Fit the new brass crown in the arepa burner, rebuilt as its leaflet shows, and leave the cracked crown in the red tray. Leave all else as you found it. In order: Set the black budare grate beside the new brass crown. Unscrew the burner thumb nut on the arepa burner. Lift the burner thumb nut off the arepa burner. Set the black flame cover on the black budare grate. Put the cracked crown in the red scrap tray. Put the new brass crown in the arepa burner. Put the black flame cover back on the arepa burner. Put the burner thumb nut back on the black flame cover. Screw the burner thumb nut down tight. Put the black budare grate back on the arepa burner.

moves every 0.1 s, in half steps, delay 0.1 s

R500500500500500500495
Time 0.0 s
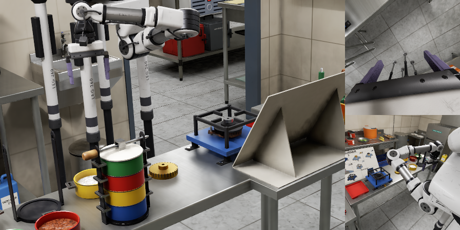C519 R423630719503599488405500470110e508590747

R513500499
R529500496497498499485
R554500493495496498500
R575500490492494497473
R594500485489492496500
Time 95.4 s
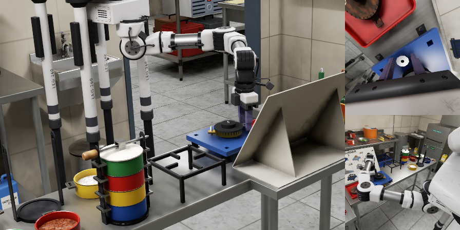C519 R551675706500600500527500404043e546618797

R500500500500500500471
hold
hold
R500482500
R500466500
R500452500500496500500
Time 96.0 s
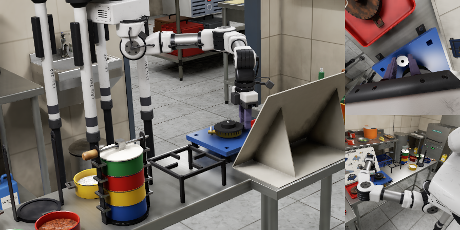C519 R551673706500600500527500404029e546617797

R498448501500492500500
R494446496500482500500
R490450493500474500500
R483460488501470502500
R476468482501470502500e494488477
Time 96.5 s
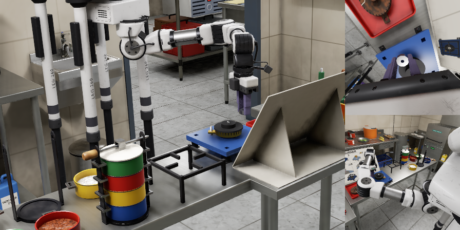C519 R550662705500600500538499408029e545610796

R466478474500470500500
R460488470500468500500
R457496469500466500500
R459504468500466500500
R465512472500470500500
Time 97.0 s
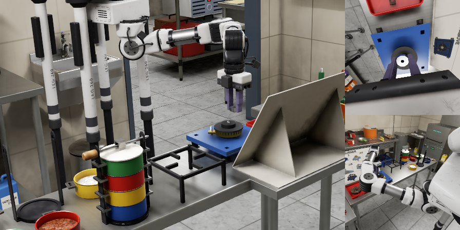C519 R541657698500600500565500424029e543608790

R473516479500476500500
R484518490500484500500
R494518496500490500500
hold
R500504500500498500500
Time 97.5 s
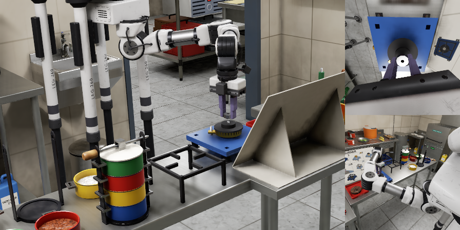C519 R536661695500600500577499436029e542609786

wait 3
R500500500
R500502500
R500506500
R500510500
R500512500
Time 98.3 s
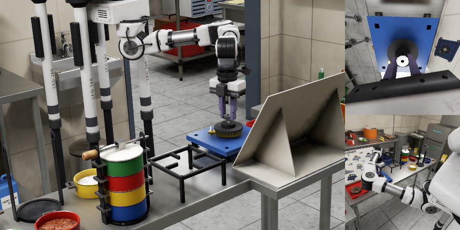C519 R536662695501600500577499436029e542609786

R500512500
R500508500
R500500500
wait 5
R501502502
R501504502500508500500
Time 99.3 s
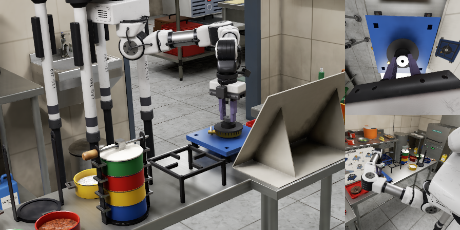C519 R536663694500600500577499436029e542610786

R501504502499544498500
R501504502499584498500
R501504502499610498500
R501504502499618498500
R501504502499620498500
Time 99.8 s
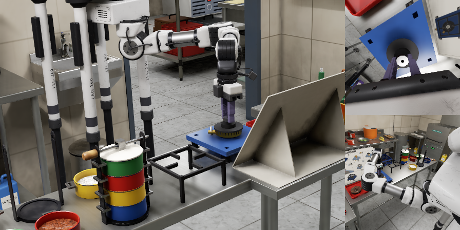C519 R536663694500600500528500404029e542611785

R501504502499620498500
R501504502499620498500
R501504502499620498500
R501504502499618498500
R501504502499618498500
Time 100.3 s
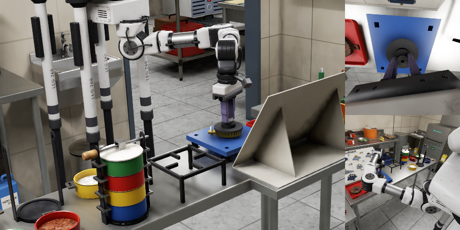C519 R536663694500600500431500428029e542612785

R501504502499620498500
R502504504499620498500
R502504504499620498500
R502504504499620498500
R502504504499620498500
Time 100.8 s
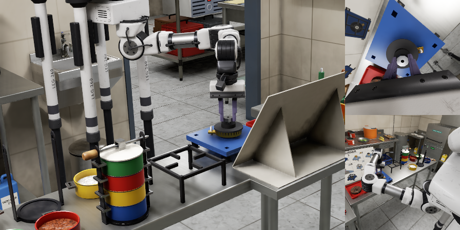C519 R536663694500600500403501523029e542613785

R502504504499618498500
R502504504499618498500
R503504503499618498500
R503504503499620498500
R503504503498620496500
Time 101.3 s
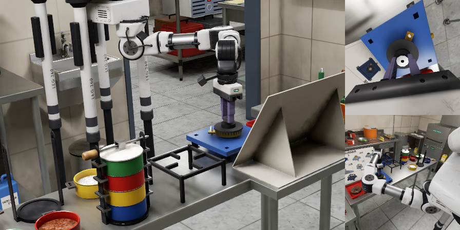C519 R536663694500600500471500596029e543614785

R503504503498620496500
R503504501498618496500e502510504
R503504501499618498500
R503504501499620498500
R503504501499618498500
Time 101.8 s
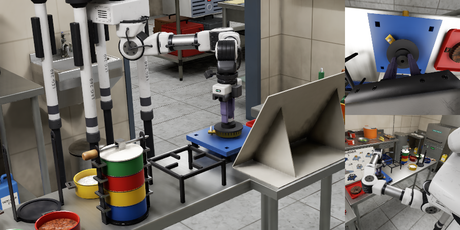C519 R536663694500600500560500580029e543615785

R503504501499608498500
R503498501499570498500
R503494501499530498500
R503492501
hold
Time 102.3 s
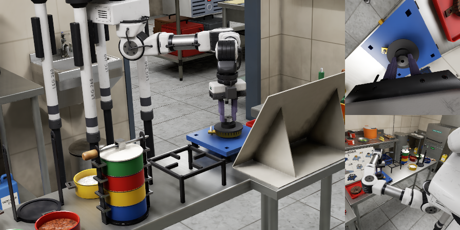C519 R536663694500600500598500520029e543616785

hold
R501496502499500498511
R500500500499496498500
R500500500499472498500
R500500500500444500500
R500500500500414500500
R500500500500394500500e500500500
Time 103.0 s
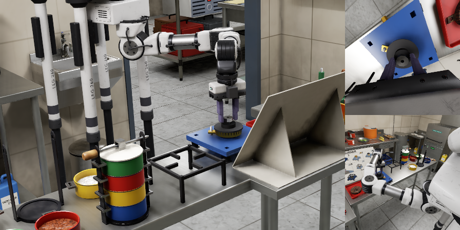C519 R536663695501600500592500538040e543615785

R500500500498386501500
R500500500498384501500
R500500500501382502500
R500500500501382502500e500500500
R502500499500382500500
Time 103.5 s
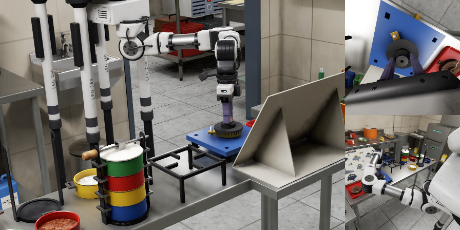C519 R536663695501600500519500598040e543615785

R500500500500382500500
R500500500501382502500
R500500500499382503500
R500500500498382501500e501500502
R500500500500382500500
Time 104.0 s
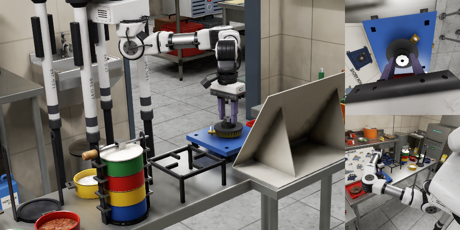C519 R536663694500600500425500566040e543614785

R500500500501382502500
R500500500501382502500
R500500500500382500500
R500500500500382500500e500496500
R500500500500382500500
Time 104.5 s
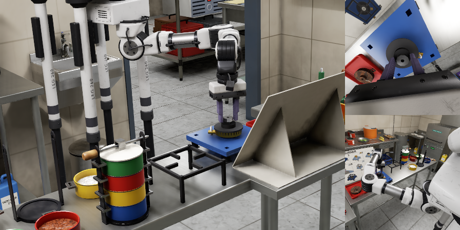C519 R536663695501600500405500468040e542612785

R500500500500382500500
R500500500500382500500
R500498500499382503500e501500502
R500500500499382503500
R501500502501382502500
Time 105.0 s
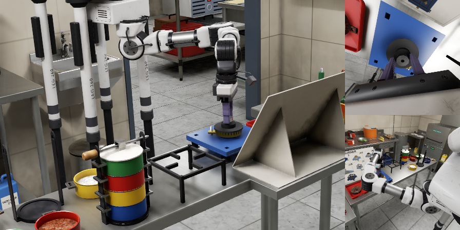C519 R536663694501600499480500402040e542611786

R500500500500382500500
R500500500500386500500
R500500500500402500500
R500500500501422502500
R500500500501456502500
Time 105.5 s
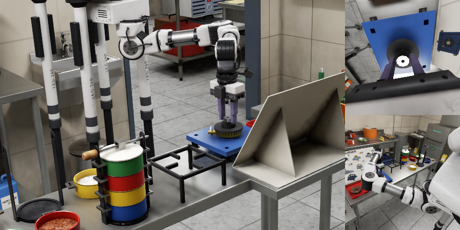C519 R536663695501600499571499429040e542609786

R500500500500484500500
hold
R500500500500500500460
hold
hold
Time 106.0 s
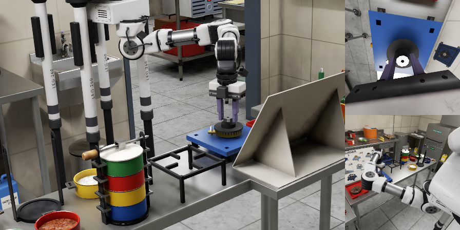C519 R536663695501600499584499445040e542608786

hold
hold
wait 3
R500500500500528500500e501510497
R500500500500558500500
R500500500500588500500
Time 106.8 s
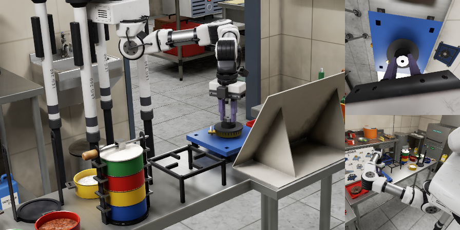C519 R536663695501600500580499440029e542609786

R500500500499606498500
R500500500499614498500
R500500500499618498500
R498500501499618498500
R499500503499618498500
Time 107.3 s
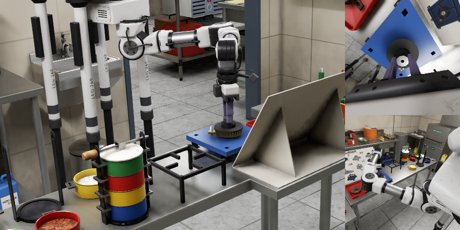C519 R536663694500600500502500400029e542611785

R499500503499618498500
R499500503499618498500
R499500503499618498500
R499500503499618498500
R499500503499618498500
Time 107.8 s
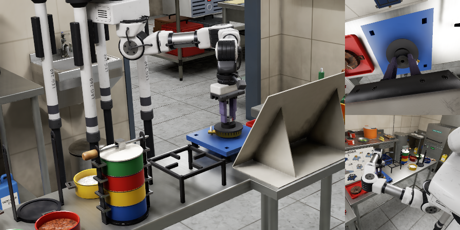C519 R536663694500600500415500448029e542612785

R499500503499618498500
R501500502499618498500
R502500504499618498500
R502500504499618498500
R502500504499618498500
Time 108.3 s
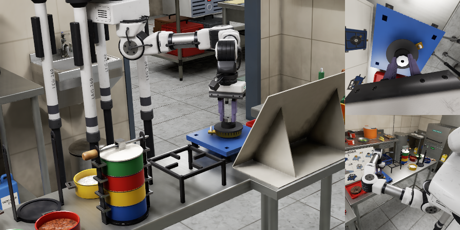C519 R536664694500600500412500547029e542613785

R502500504499618498500
R501500502499618498500
R501500502499618498500e501508502
R503500501498618496500
R503500501497618497500
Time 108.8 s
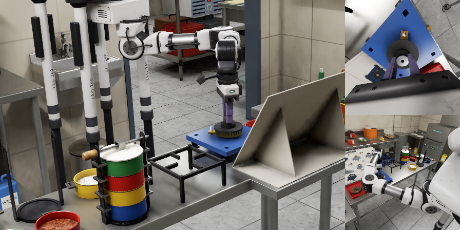C519 R536664694500600500496500600029e542615785

R503500501497618499500
R503500501499618498500
R503500501499616498500
R503500501497600499500
R503500501497578499511
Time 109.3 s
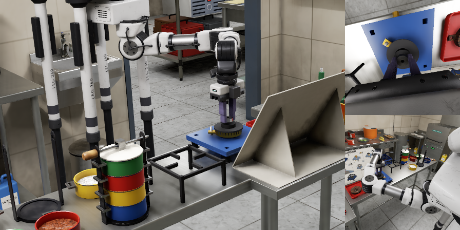C519 R536664695500600500584500554029e542615785

R500500500499544498500
hold
R500500500
R500500500498496501500
R500500500498472501500
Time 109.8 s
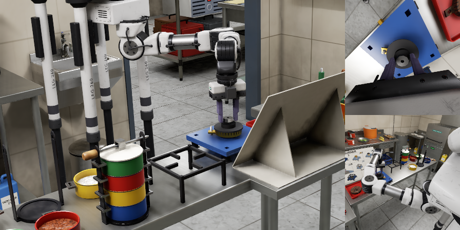C519 R536664695501600500598499520040e543615785

R500500500500444500500
R500500500500414500500e500502500
R500500500501394502500
R500500500499384503500
R500500500501382502500
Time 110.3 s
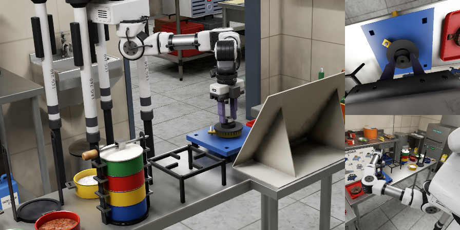C519 R536664695501600499573500569040e543616785

R500500500500382500500
R502500499500382500500e500502500
R500500500500382500500
R500500500499382503500
R500500500499384503500
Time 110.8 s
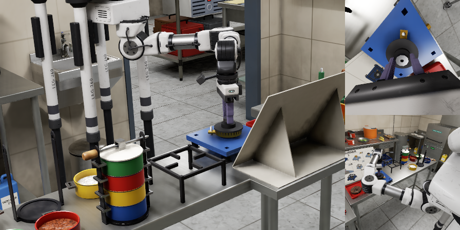C519 R536664695501600500477501597040e543615785

R500500500500382500500
R500500500500382500500
R500500500500382500500
R501500502501382502500e500500500
R500500500499382503500
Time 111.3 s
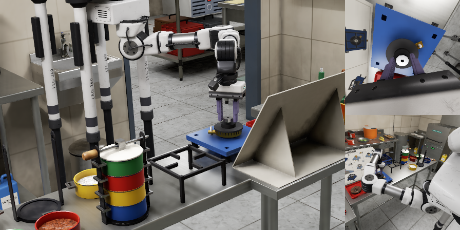C519 R536664695501600499405501530040e543613785

R500500500498382501500
R500500500500382500500
R500500500501382502500
R500500500501382502500e500502500
R500500500500382500500
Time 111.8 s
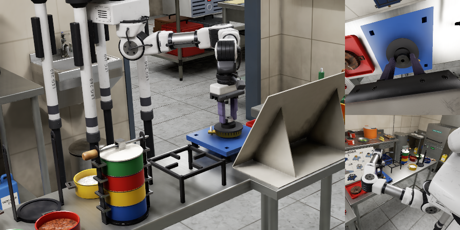C519 R536664695501600500426500432040e542612786

R500500500500382500500
R500500500500382500500
R500500500501382502500
R500500500501382502500
R500500500500386500500
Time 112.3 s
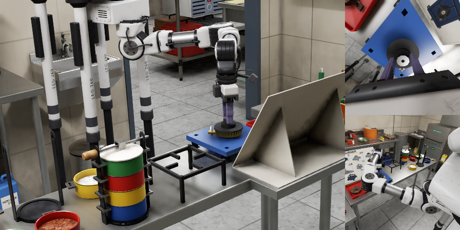C519 R536664695501600500521500402040e542611786

R500500500500402500500e500498500
R500500500498424501500
R502500499498456501500
R500500500500482500500
hold
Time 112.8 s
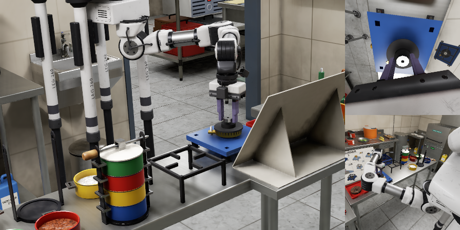C519 R536664695501600499583499444040e542610786

R500500500500500500460
hold
hold
hold
hold
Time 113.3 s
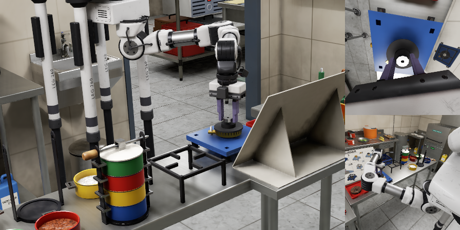C519 R536664695501600499584499445040e542610786

hold
hold
hold
R500500500500528500500
R500500500500558500500
R500500500500588500500
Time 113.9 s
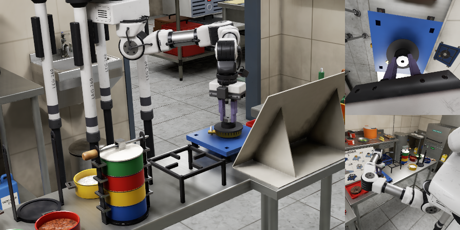C519 R536664695501600499580499440029e542610786

R500500500502606499500
R498500501501616497500
R498500501499618498500
R498500501499618498500
R498500501499618498500
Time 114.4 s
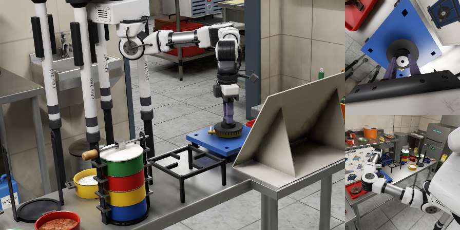C519 R536664694500600499502499400029e542611786

R498500501499618498500
R499500503499618498500
R499500503499618498500
R499500503499620498500
R499500503499620498500
